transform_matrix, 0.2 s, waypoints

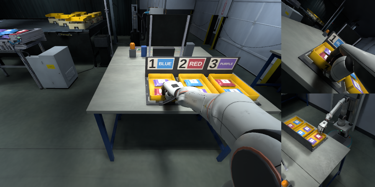R 641 -12 54, 40 -1 -92, 91 15 39, 18, tips 22 48 176, 31 88 178, 5 87 177, -19 86 173, -39 87 155. Base. Head 0 38. Camera 27 156 568, 79 0 -62, 0 -100 0
matrix: -0.137 0.908 0.396 0.641 0.988 0.155 -0.014 -0.012 -0.074 0.389 -0.918 0.054; gripper: 0.018; thumb: 0.022 0.048 0.176; index: 0.031 0.088 0.178; middle: 0.005 0.087 0.177; ring: -0.019 0.086 0.173; little: -0.039 0.087 0.155
base: 0.000 0.000 0.000
head: 0.001 0.662

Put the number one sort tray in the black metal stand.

matrix: -0.136 0.909 0.393 0.642 0.988 0.154 -0.015 -0.011 -0.074 0.386 -0.919 0.074; gripper: 0.033; thumb: 0.021 0.041 0.176; index: 0.030 0.095 0.177; middle: 0.005 0.094 0.177; ring: -0.017 0.095 0.172; little: -0.039 0.096 0.155
head: 0.002 0.664
